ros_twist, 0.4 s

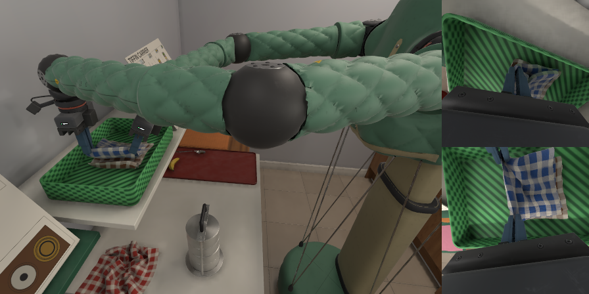R 878 309 451, 45 7 -89, 16 -99 0, 2. L 1004 330 454, -1 -1 -100, 16 -99 0, 6. Base. Camera 574 843 827, 9 -84 -54, -99 -12 2

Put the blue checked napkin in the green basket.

right_twist: {linear: {x: -0.003, y: 0.043, z: -0.048}, angular: {x: 0.00, y: 0.00, z: 0.00}}
right_gripper: {position: 0.000}
left_twist: {linear: {x: -0.005, y: 0.043, z: -0.049}, angular: {x: 0.00, y: 0.00, z: 0.00}}
left_gripper: {position: 0.004}
cmd_vel: {linear: {x: 0.000, y: 0.000}, angular: {z: 0.000}}
